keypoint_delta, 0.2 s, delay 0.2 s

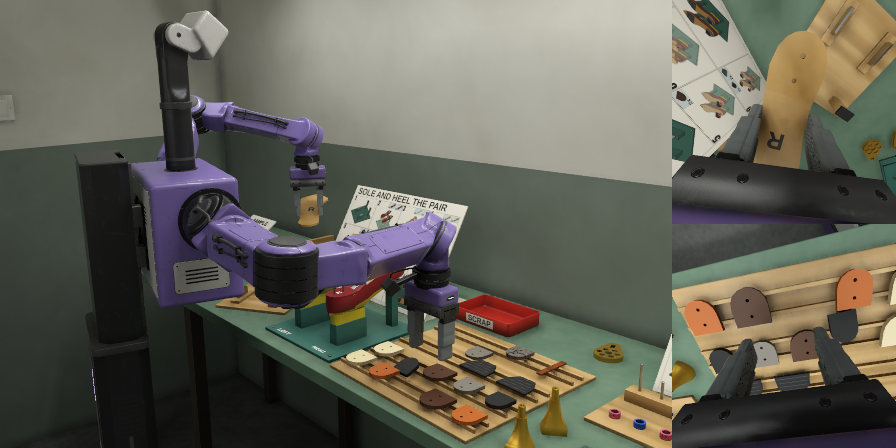R 162 521 1182, -1 100 0, -60 0 80, 66. L -83 399 1826, 1 100 1, -100 1 -3, 49. Base. Camera 621, -1 23 97, 100 3 0

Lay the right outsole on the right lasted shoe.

R507535449501500501501500501 L508504376507500517487501479 B500500500
